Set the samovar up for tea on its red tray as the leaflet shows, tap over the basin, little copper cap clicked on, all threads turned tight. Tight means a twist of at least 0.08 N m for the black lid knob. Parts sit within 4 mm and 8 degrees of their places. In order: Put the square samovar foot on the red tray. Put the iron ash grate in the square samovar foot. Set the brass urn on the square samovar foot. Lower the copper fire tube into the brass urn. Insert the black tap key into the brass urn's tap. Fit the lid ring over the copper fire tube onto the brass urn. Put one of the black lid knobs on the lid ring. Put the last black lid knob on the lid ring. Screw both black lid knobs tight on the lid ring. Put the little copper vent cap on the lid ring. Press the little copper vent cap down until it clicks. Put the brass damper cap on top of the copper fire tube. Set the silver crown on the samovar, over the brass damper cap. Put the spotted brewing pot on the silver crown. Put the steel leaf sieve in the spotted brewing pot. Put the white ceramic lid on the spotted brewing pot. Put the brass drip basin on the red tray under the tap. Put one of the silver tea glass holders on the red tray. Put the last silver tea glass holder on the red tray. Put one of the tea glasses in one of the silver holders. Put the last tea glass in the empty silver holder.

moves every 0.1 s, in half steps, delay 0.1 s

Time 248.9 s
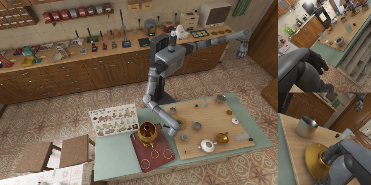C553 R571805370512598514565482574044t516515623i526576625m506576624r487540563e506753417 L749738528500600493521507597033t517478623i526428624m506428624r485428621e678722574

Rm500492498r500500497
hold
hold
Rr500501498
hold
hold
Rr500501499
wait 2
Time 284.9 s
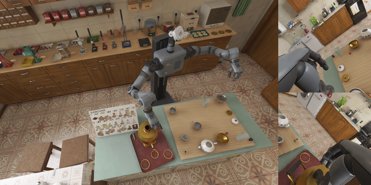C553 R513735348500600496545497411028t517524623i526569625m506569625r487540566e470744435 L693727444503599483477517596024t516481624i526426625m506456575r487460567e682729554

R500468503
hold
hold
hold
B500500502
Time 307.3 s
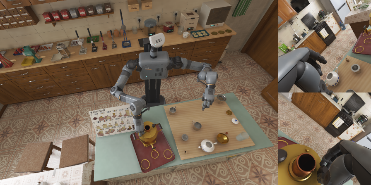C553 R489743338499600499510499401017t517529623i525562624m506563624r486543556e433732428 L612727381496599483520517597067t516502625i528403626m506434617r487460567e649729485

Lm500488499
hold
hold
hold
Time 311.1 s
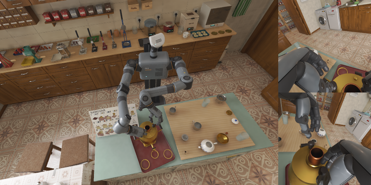C553 R488742339513594531593500463028t517525623i526569625m506569625r487540566e452713416 L515733350487594468407500538027t517475623i526431625m506431624r487460567e579696413

L484534492
L486546496
L494546499
L500530500
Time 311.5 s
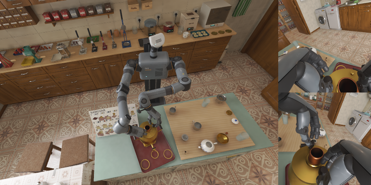C553 R488742338513594531593499463028t517525623i526569625m506569625r487540566e452713416 L512740349487594469407500537027t517475623i526431625m506431624r487460567e576699412

L501510502
hold
hold
hold
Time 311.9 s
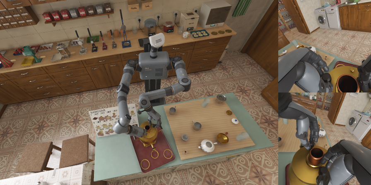C553 R488742339513594531593500463028t517525623i526569625m506569625r487540566e452713416 L512743349487594468407500538027t517475623i526431625m506431624r487460567e577701412

Rt500505500i499494500m500494500 L502500499t500495500i499506500m500504501
R500502500 L503500500
L503502500t500495500m500505500
R500502500500504500500t500503499i500498499m500498499 L501502502500502500500t500496499i500503499m500502499
R499502498500522500500t501512497i500494498m500494497r500500498 L501502502500522500500t501486496i499507497m500505497r500500498
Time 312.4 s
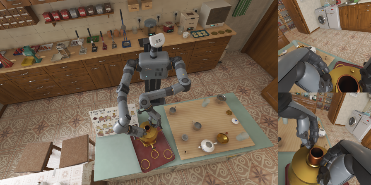C553 R488742338513594531593499463020t517528624i525564625m506565625r487540566e452713416 L513743349487594468407500538020t517472624i525435625m506435625r487460567e577701412

R497502500500544500500t501516495i499493497m500492496r500500497 L503502500500544500500t501481494i499510497m500507497r500500497e554492503
R497502502500566500500t501515496m500493497 L504502499500566500500t501483495m500506498
R495502504500584500500t501515495i499493498m500492497r500500497 L506500498500584500500t501483495i499510497m500505498r500500497e595494516
R497502505500598500500t502517495i499492498r500500497 L506500498500598500500t502484495r500500497
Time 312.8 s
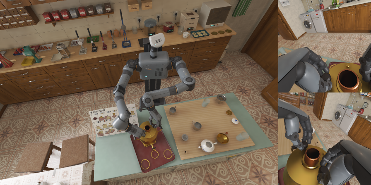C553 R488742338520594528582500443017t517530623i525563624m506564624r487540564e439724422 L512743349480594472418500557017t517470623i525435625m506437624r487460564e587700413

R498502507500606500500 L507502497500608500500t501486495i499509497e603504533
R501502507500608500500t502516495m500491496r500500497 L505502496500610500500t501487496m500504498r500500497e582500532
R501502507499604498500t502515496 L505500496500604500500
R501502504499590498500t501514496i499493498m500492497r500501497 L503500495498588501500t501487496i499510497m500505498r500499497
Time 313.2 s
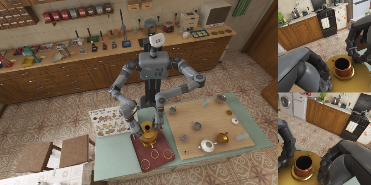C553 R488742339533594504512500401017t517530623i525563624m506564624r487540561e426734433 L513744349466594497488499599017t517469623i525435625m506436624r487460561e607700419

R501502502500572500500t501513496m500493497 L502500496498570501500t501485496i499511497m500506498
R501500502500542500500i500494498r500501498 L502500499500544503500r500499498
R500500500500516500500t501512496r500501499 Lr500499498
Rt501511497i500495499m500494498r500501499 L500500500500504500500t502486496
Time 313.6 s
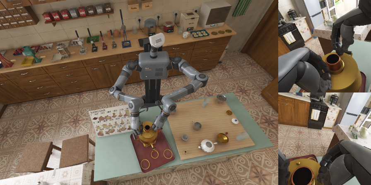C553 R488742339532594486461499408017t517530623i525562624m506564624r487541558e429737433 L513744349468594514539500592017t517469623i525434625m506436624r487459558e611701420

Rt501508498i500497499m500496498r500501499 Lt501488496i499511497m500505498r500499499
Rt502510497i500496499m500495498 Lt501490497i499509497m500504498
Rt501509498i500497499m500496499 Lt501495498i499506498m500502499
R500498500500498500500t500504500i500499500m500498500 L501498502500496500500t500498500i500503500m500501500
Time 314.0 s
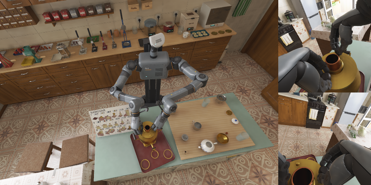C553 R488742339531594485460499408017t517529623i525562624m506564624r486543556e429737432 L513744349468594514541500591017t517469623i525434625m506436624r486458556e610701420

R500496500500492500500t500499500i500501500m500501500 L501496502500490500500t500499500i500499500m500500501
R499498498500472500500i500501500 L501496502500472500500t500501500i500499500m500499500
R499498498500448500500t500498500i500502500m500502500 L501498504502450499500t500501500i500498500m500498500
R499498498500426500500t500499500m500502500 L499498506502426499500t500502500i500498500
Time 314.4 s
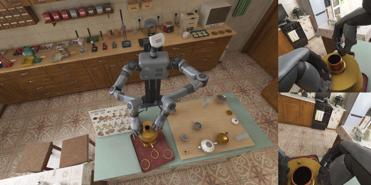C553 R488742339533594490474499403021t517527623i525564624m506565624r486543556e428737433 L513743349467594509526500596020t517471623i525433625m506435624r486458556e611700420

R498498497500408500500 L497500505500408500500m500498500e463492483
R498498494500398500500 L495500504500398500500
R499498493500394500500 L494500502500394500500t500501500m500500499r500501501e414490469
R502498493499400498500 L494500502500400500500t500502500i500501500m500499500r500501505
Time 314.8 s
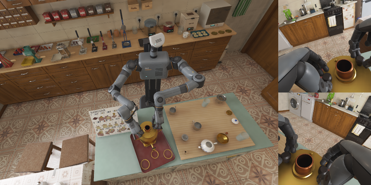C553 R487742339530594514541500409023t517527623i525565624m506567624r486543556e427732432 L513743349468594487459499591024t517472623i526431625m506433624r486458556e604699417

R503498495499410498500 L495502504502408499500
R506500498500422500500 L497502502502422499500m500500501r500501505e404500485
R504500499498438501500 L497500502500438497500r500501504
R503498500498460501500i500502500r500499503 L500498503500460497500r500501504
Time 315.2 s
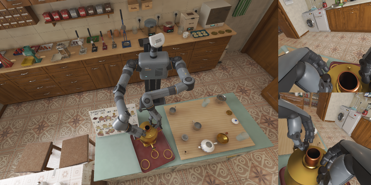C553 R488742338517594530588499452023t517527623i525565624m506567624r486543556e443719420 L513743348483594470413500549025t516474623i525432625m506432624r487459562e583699412

L500498503500482500500m500499500
L500500503m500499500r500500502
R498502501500500500500
hold
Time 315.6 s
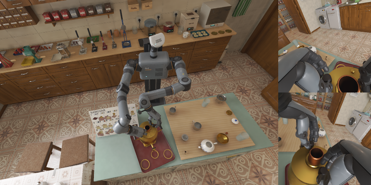C553 R488742338513594531593500463024t517526623i525567624m506567624r487542559e452712416 L513743349487594468407500537025t516474623i525432625m506432625r487460565e577699412

Rr500499502 Lr500500501
Rm500501500r500499504
Rt500503500i500497500m500497500r500499507 L500500500t500497500i500504500m500504500
R498500501500502500500t500504500i500498500m500498500 L499502498500502500500t501496499i500503499m500502499
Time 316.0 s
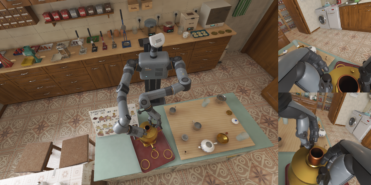C553 R488742338513594531593499463024t517526623i525567624m506567624r487541562e452712416 L513743349487594468407500537025t516474623i525432625m506432625r487460566e577699412

R497502500t501515496i499493498m500493497r500500501 Lt502484496i499509498m500508497r500500498
R499504498t503526490i499488496m500488495r500500497 L500504497t503473491i499513496m500512495r500500497
R502504499500506500500t503524491m500488495 L502504499500506500500t503471489i499515495m500513495
R500504500500526500500t502520493r500500497 L503504500500526500500i499515495r500500497
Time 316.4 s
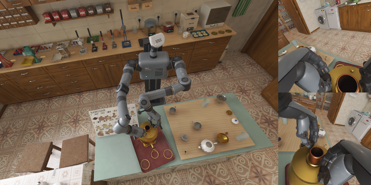C553 R487742338514594531592499462016t517532622i525563624m506565624r487540564e451713416 L512743349487594468408500538017t517469623i525436624m506436623r487460564e577699412

R497504500500548500500t502518494i499492498r500500497 L503504498500546500500t503475490r500500497
R496504501501568502500t502520493i499491498 L505504496500568500500t503478492i499513496m500512496e583490511
R494504502501586502500t502521492i499491497m500488495r500500497 L506504495501586502500t503480493i499512496m500511496r500500497
R497504505500600500500t502519493m500488496 L506504495503600500500t503483495i499510497m500509497
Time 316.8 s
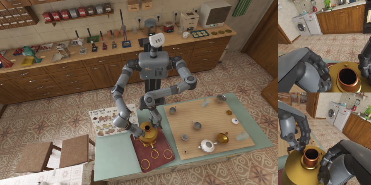C553 R487742338524594524570500429016t517532623i525563624m506565624r487540560e438724423 L512743349476594476430500571016t516469623i525436624m506436624r487460561e588698413

R497504505499608498500t502518494i499492497m500489496r500501498 L506506495502608499500t503486496i499508498m500508497r500499497e600506533
R498504504499606498500t501517494i499493498r500501498 L505506496500606500500t502488496i499507498m500506497e578506530
R501504504500600500500t501516495m500490496e497526515 L505504496498602501500t502490497i499506498m500505498r500499498
R500504503502586499500t501515495i500494498r500501499 L503504495498588501500t501490497i499507498r500499499
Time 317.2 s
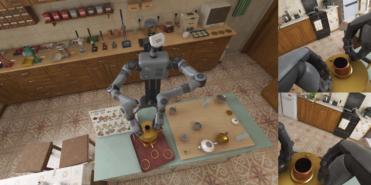C553 R488742339534594499501499400016t517532623i525563624m506565624r487541558e425733434 L513743349466594501500499600017t517469623i525435625m506436624r487459558e607699419

R500504503500570500500 L502504496498570501500t501488497i499509498m500506498r500499499
R498504501500544500500m500491497r500501499 L500502497500542500500t501485496i499511497m500507497r500499499
Lm500508497
Lt501486496m500507497
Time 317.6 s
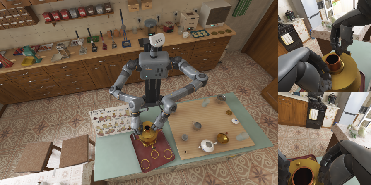C553 R488742339531594485459499409016t517531623i525563623m506565624r486542557e428736433 L513743349468594514541500591017t517469623i525435625m506436624r486458557e610700420

Rt502517494m500490496 Lt501487496i499510497
Rt501514496m500491497 Lt500490497i499508498m500506498
R499502498500498500500t500506499i500498500m500496499 L500502500500498500500t500496499i500503499m500502499
R496500498500492500500t500499500i500501500m500501500 L500500500500492500500t500501500i500499500m500499500
R496500498501472502500t500499500 L501500502500472500500
